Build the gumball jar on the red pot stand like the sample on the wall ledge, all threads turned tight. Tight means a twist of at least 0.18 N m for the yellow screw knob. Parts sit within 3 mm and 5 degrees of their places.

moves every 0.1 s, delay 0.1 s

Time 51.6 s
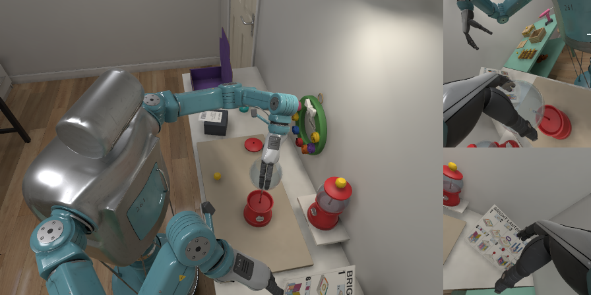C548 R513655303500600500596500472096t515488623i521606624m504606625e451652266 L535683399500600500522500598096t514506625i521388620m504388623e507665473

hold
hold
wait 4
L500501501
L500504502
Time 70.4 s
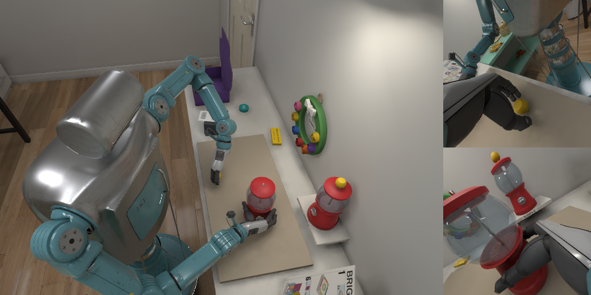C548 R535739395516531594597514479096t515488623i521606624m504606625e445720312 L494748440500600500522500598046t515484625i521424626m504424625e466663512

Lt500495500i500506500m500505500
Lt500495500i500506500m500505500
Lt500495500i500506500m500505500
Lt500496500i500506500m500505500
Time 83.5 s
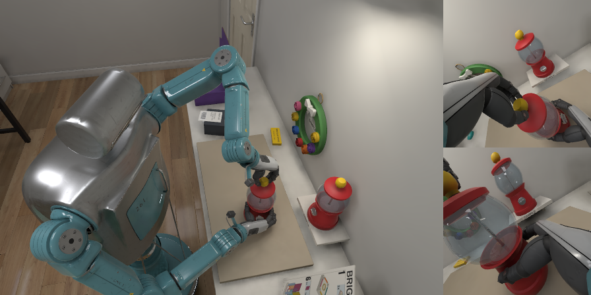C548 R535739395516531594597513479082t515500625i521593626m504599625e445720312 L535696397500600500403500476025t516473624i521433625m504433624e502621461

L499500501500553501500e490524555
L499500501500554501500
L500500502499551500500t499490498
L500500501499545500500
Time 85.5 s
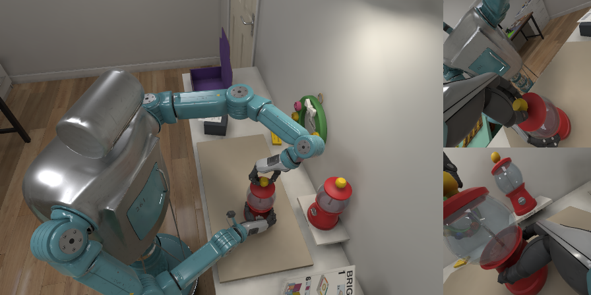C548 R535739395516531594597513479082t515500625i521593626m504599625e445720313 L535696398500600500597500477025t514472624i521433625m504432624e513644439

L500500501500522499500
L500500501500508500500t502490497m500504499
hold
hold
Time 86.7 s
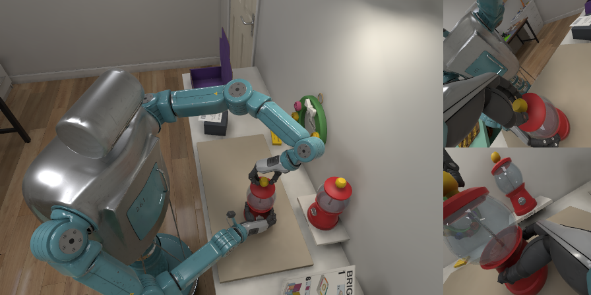C548 R535739395516531594597513479082t515500625i521593626m504599625e445720312 L535696398500600500600500506031t514476624i521430625m504430625e513642447

L500500500499446500500t501502500i500499500m500499500
L500500500499447500500t501502500i500499500
L500499500500447500500
L500499500500447500500m500499500
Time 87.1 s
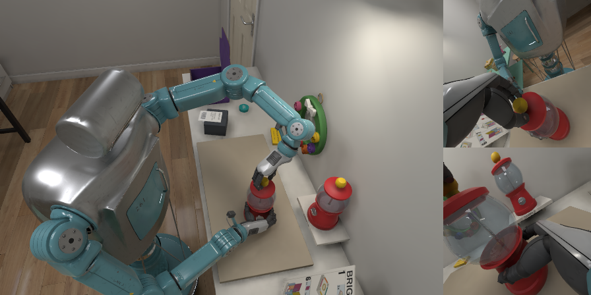C548 R535739395516531594597513479082t515500625i521593626m504599625e445720312 L536697398500600501567499574035t514478624i521428625m504428625e508640468

L500500500499447500500e478486539
L500500499499448500500i500499500
Rt499523500i500487501m499489501 L500499499499452500500
L500499499499458500500e482467507
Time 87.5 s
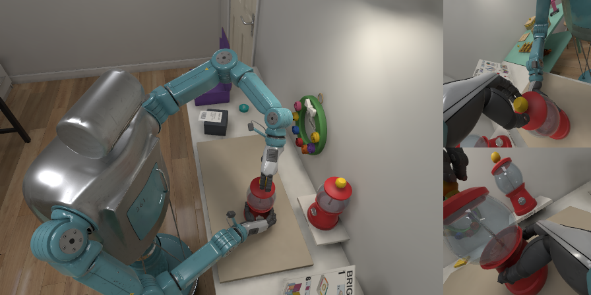C548 R535739395516531594597513479082t515500625i521593626m504599625e445720312 L536697398500600501497499600036t514479624i522428625m504428625e499633481

L500500500499462500500
L500499500500465500500e487463488
L499500499500468500500e491474488
L500500499500469500500e497487491
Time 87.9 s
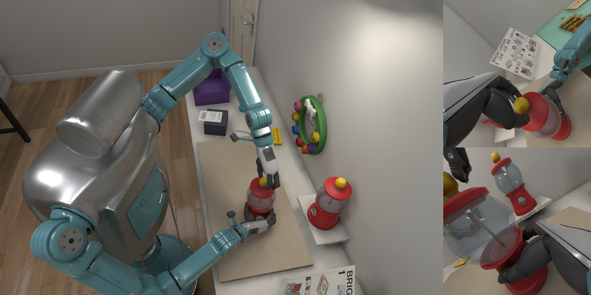C548 R535739395516531594597513479082t515500625i522593626m504599626e445720312 L535696398500600501441500581037t514479624i522427625m504428625e493619477

L500500500500465501500e504502495
L501500500499460500500e511512495
L502500499499456499500e518519489
L502499499500451499500e521514477
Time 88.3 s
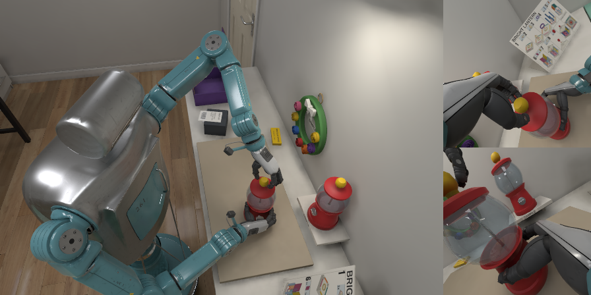C548 R535739395516531594597513479082t515500625i522593626m504599626e445720313 L535696398500600500407500538037t514479624i522427625m504428625e497622474

L501500500500448500500
L500500500500447500500
L500500500500446500500
L500500500500446500500e508496450
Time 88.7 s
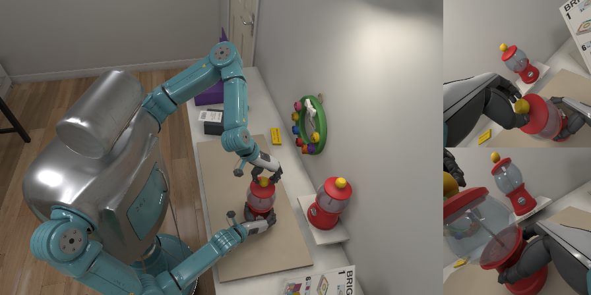C548 R535739395516531594597513479082t515500625i522593626m504599626e445720313 L536696398500600499404500473037t514479624i522427625m504428625e504622457

L500500500501447500500
L500500500501447500500e503501457
L500501500500449500500
L500500500500455500500e502506472
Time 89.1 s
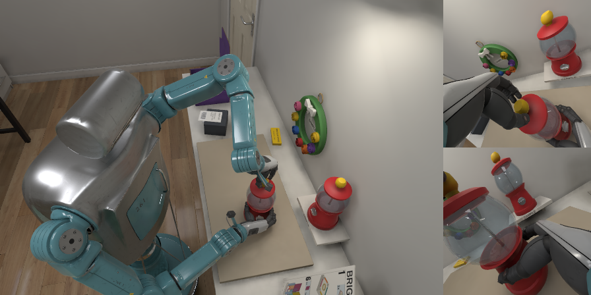C548 R535739395516531594597513479082t515500625i522593626m504599626e445720313 L535696398500600500451500413037t514479624i522427625m504428625e506623439

L500500500500466500500
L501500500500482500500
hold
L500500500
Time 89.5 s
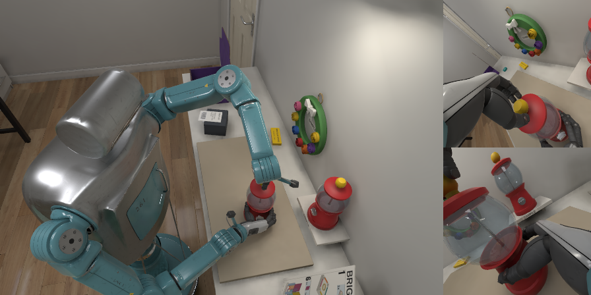C548 R535739395516531594597513479082t515499625i522593626m504599626e445720313 L536696398500600500490500401037t514479624i522427625m504428625e507625434

Rt501524500i499487501m500489500
Lt501496500i500503500m500503500
L501500500500500500500t501491500i500509500m500509500
Lt501489500i500511500m500511500
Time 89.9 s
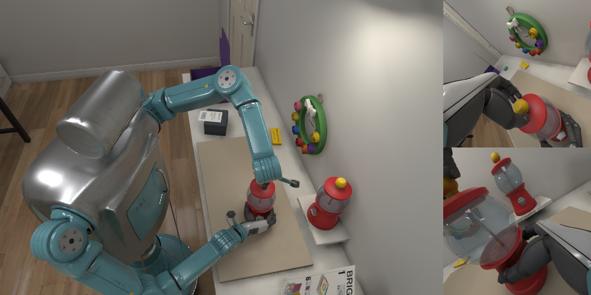C548 R535739395516531594597513479082t515500625i522593626m504599626e445720313 L535696397500600500490500401034t515477624i522428625m504429625e507625434

Lt500499500i500499500m500498500
Lt501496499i499498500m500496500
Lt501490497i499501498m501497499
L500501500500503500500t501489497i499505498m501501499
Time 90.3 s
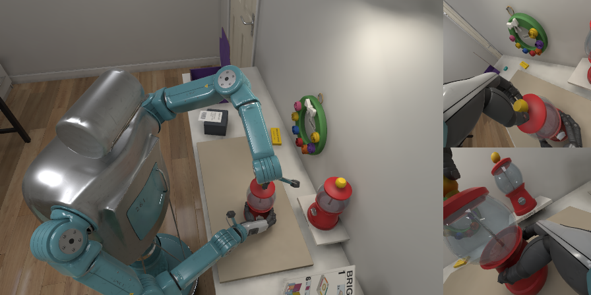C548 R535739395516531594597513479082t516500625i522593627m505599626e445720313 L536696397500600500490500401028t515475624i521432625m504431625e507625434

L500501500500510500500t501487497i500507498m500505499
L500501501500521500500i500507499
L500501501500537500500
L500500501500549500500m500502500e495488528
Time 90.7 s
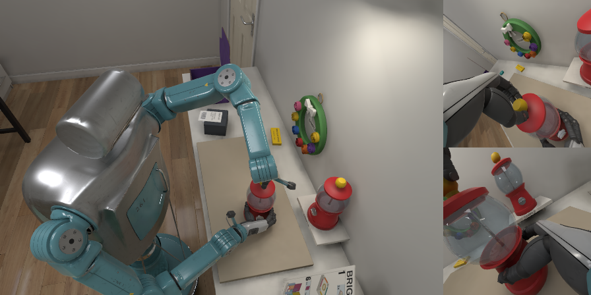C548 R535739395516531594597513479082t516500625i522593627m504599626e445720313 L536696397500600500468500405025t515474624i521433625m504433624e506623439

L500501500500554500500
L500501500500554500500
L499501500500554500500e493499547
L499501501500554500500
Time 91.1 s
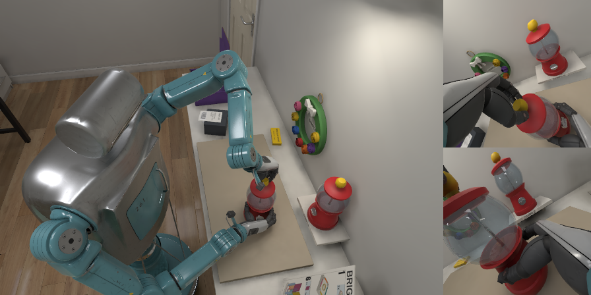C548 R535739395517531594597513479082t516500625i522593627m505599626e445720313 L535696397500600500412500453025t516474624i521433625m504433625e504621455

L499500501500555500500e489509553
L499501501500555500500
L499501501499555500500e489528551
L500501501499552500500
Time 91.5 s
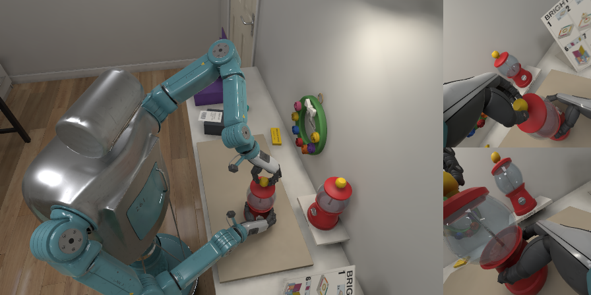C548 R535739395516531594597513479082t516500625i522593627m504599626e445720313 L535697397499600501404499529025t516473624i521433625m504433625e499627476

L500500501499546500500
L500500501500541499500t499489497i500507498
L500500500500540499500
L501500500499540500500e505529507
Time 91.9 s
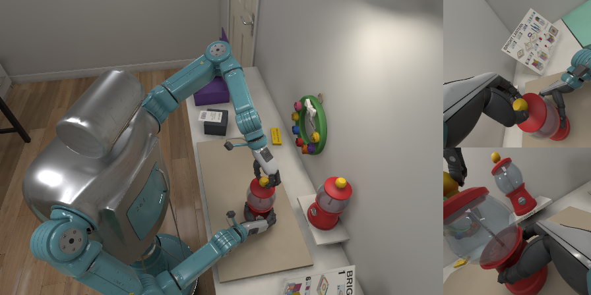C548 R535739395516531594597513479082t516500625i522593627m504599626e445720313 L535697397500600501442499581025t516473624i521432625m504432625e497634484

L501500500499540500500m501504498e511540502
L501500501500544500500e514539492
L500500501501550500500
L500500501500554500500
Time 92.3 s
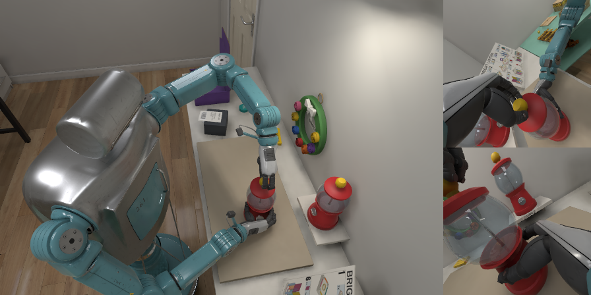C548 R535739395517531594597513479082t516500625i522593627m504599626e445720313 L535697398500600500500500600025t515473624i521432625m505432625e502649481

L500500501499555500500
L500500500500554500500e520505455
L500500500500554499500
L501500500500554499500e514495449
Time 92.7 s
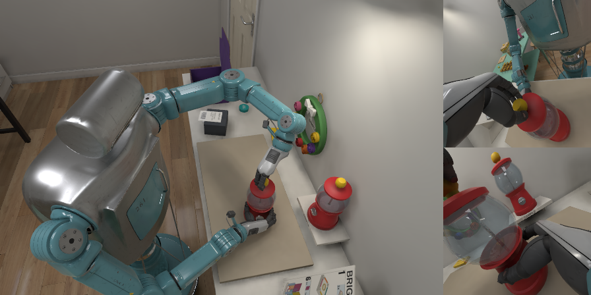C548 R535739395517531594597513479082t516499625i522593627m504599626e445720313 L535697398500600500571500571025t514473624i521433625m505432625e511652464

L501500501501554499500
L500500500501554499500e506491451
L500500500501554499500e501482456
L501500501501549499500e498476463
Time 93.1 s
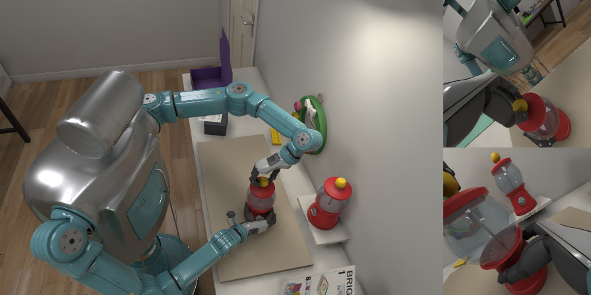C548 R535739395517531594597513479082t516499625i522592627m504599626e445720313 L535697398499600499600501500025t515473624i521433625m505433624e514648444

L501500501501542499500e495475473
L501500501501527499500
L500500501501512499500
hold
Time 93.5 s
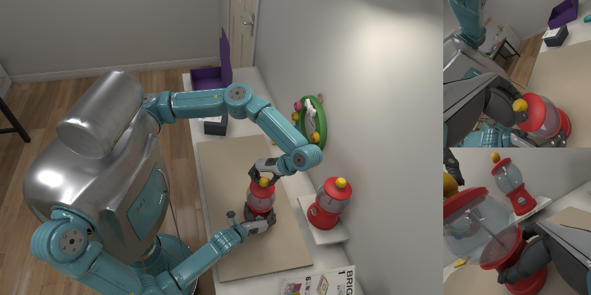C548 R535739395516531594597513479082t516499625i522592627m504599626e445720313 L535697397499600499588501452025t515473624i521433625m505433624e513642436

hold
L501500501501497499500t501490498i499505499m500503499
L501500501501494499500t500496500i500502500m500501500
L501500501501489499500t500501500i500499500m500499500
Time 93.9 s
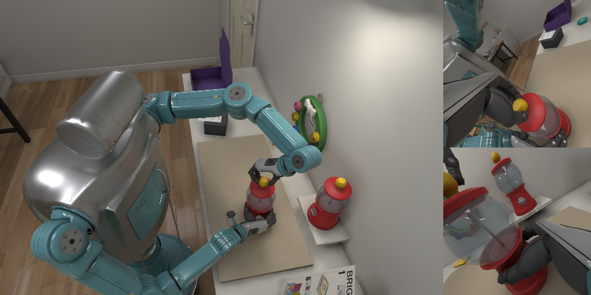C548 R535739395516531594597513479082t516499625i522592627m504598626e445720312 L535697398499600500588501453025t515473624i521433625m505433624e513642436

L501500500500482499500m500499500e500497507
L501500500500468499500t501502500i500498500m500498500
L501500500500454500500t501502500i500498500m500498500
L501501500500448500500t500503500i500498500m500498500e498499539
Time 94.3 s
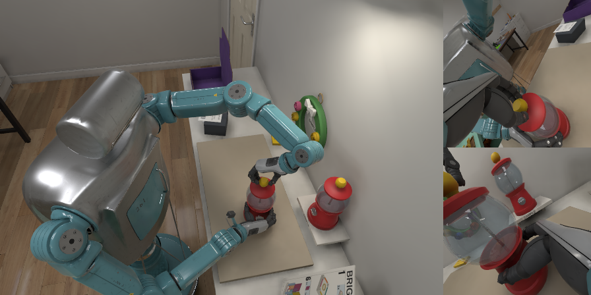C548 R535739395516531594597513479082t516499625i522592627m504599626e445720312 L535696397501600500599500487029t515475624i522431625m505430625e513642443

L501500500500447500500t500502500i500498500
L500500500500447500500
L500500501499447500500
L500500501499447500500
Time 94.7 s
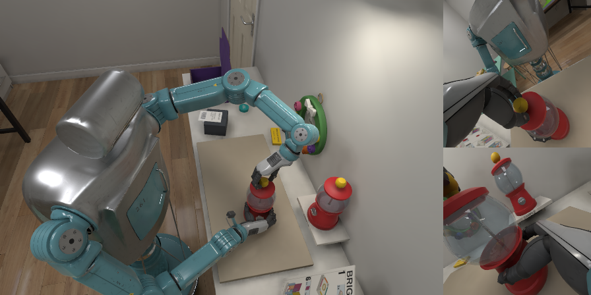C548 R535739395516531594597513479082t515499625i522592627m504599626e445720312 L536697397500600501580499560033t515477624i522429625m505429625e510641463

L500499501499447500500t500501500
L500500500499447500500i500501500e478487540
L500500500499448500500
L500499500500452500500
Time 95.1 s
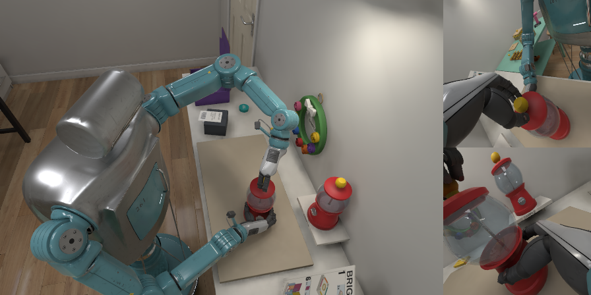C548 R535739395516531594597513479082t515499625i522592627m504599626e445720312 L536697398500600501515499599034t515478624i522429625m505429625e501636479

L500499500499457500500e482467507
L500500499499461500500
L500500500500465500500e488465489
L500500500500468500500i500499500m500499500e493478490
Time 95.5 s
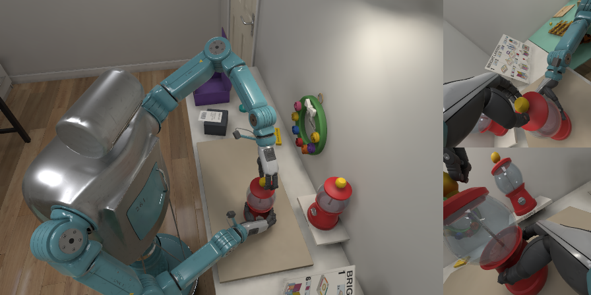C548 R535739395516531594597513479082t515499625i522592627m504599626e445720312 L535697398500600500450500587034t515478624i522429625m505429625e494622479

L500500500500468501500t500501500e499493494
L500500499500463501500e507507496
L501500499500458500500e514516493
L502499499499454499500i499499500e517514484
